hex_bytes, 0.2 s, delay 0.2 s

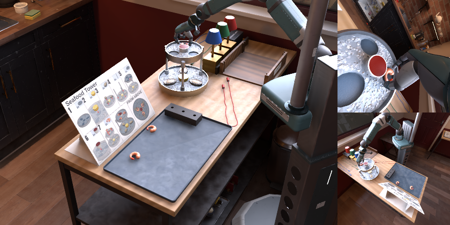R 72 955 1885, 11 96 24, -91 0 40, 31, tips 14 15 124, 15 78 126, 6 44 67. Base. Camera 2016, 0 60 80, 100 1 0

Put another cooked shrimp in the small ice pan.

7DC80277A800800800AC08008008008008008008007FC81F800800800
